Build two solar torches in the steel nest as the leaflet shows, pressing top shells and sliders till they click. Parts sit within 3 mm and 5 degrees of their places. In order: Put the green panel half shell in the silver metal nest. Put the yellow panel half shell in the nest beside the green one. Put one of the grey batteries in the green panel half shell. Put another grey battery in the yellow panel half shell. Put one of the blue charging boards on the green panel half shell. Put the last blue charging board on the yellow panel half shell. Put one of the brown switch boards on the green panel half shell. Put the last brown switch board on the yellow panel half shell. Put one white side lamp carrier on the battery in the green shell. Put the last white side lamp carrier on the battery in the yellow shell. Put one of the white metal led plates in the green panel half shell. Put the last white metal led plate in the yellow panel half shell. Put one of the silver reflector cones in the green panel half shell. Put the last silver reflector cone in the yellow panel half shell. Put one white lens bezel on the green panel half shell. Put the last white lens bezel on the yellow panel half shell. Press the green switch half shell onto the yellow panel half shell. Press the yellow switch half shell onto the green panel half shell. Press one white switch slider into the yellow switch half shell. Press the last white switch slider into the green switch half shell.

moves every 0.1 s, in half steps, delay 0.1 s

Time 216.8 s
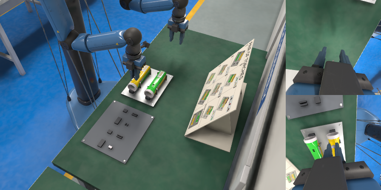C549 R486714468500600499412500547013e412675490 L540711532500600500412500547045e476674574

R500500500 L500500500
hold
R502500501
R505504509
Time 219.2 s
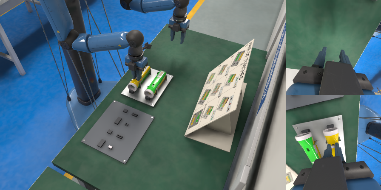C549 R488720472500600500412500547013e411675491 L541711533500600500412500547045e476674574

hold
R500500500500500500513
hold
hold
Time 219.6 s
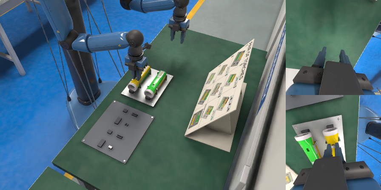C549 R487720472500600500412500547013e411675491 L541711533500600500412500547045e476674574

R500500500
hold
hold
R500494500
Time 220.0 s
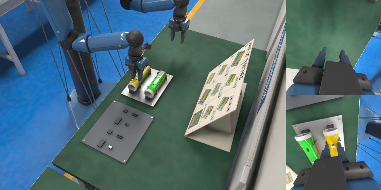C549 R487720472500600500412500547026e411675491 L541711533500600500412500547045e476674574

R499474493
R495454482
R485462453
R476480421
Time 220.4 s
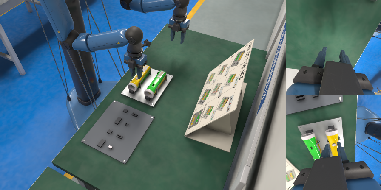C549 R487714469500600500412500547026e412675491 L541711533500600500412500547045e476674574

R473496405
R471504401
R469508400
R471508399
